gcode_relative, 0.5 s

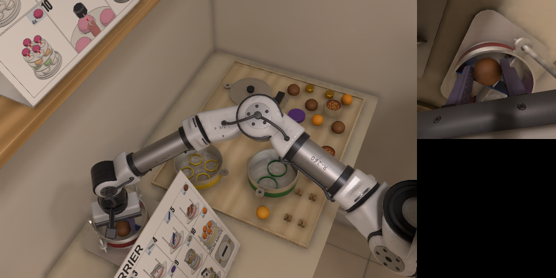R 845 175 930, 3 4 -100, 66 75 5, 41. Base. Camera 329 494 1954, 36 -52 -78, -85 -52 -5

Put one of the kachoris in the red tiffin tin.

G91 G1 X0.2 Y-0.2 Z-26.4 A0.0 B0.0 C0.0 S35.8
